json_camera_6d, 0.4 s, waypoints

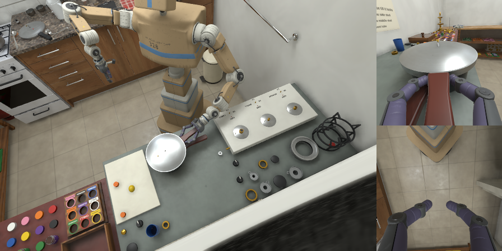R -524 -318 1299, 8 46 88, 28 84 -47, 25, tips 0 -21 146, 0 20 147. L -25 78 1178, -74 67 1, -61 -68 42, 34, tips 0 25 145, 0 -26 146. Base. Camera 1970, -8 -46 -88
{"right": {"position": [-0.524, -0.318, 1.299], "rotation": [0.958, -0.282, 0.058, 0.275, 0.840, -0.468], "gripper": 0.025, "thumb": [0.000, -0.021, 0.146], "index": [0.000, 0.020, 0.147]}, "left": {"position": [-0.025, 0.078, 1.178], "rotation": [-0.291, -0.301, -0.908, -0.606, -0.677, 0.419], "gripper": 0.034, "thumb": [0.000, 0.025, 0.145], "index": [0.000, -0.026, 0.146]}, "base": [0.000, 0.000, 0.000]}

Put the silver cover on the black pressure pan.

{"right": {"position": [-0.524, -0.318, 1.299], "rotation": [0.958, -0.281, 0.058, 0.275, 0.840, -0.467], "gripper": 0.025, "thumb": [0.000, -0.021, 0.146], "index": [0.000, 0.020, 0.146]}, "left": {"position": [-0.024, 0.079, 1.178], "rotation": [-0.294, -0.312, -0.904, -0.593, -0.682, 0.428], "gripper": 0.020, "thumb": [0.000, -0.007, 0.130], "index": [0.000, 0.020, 0.120]}, "base": [0.000, 0.000, 0.000]}
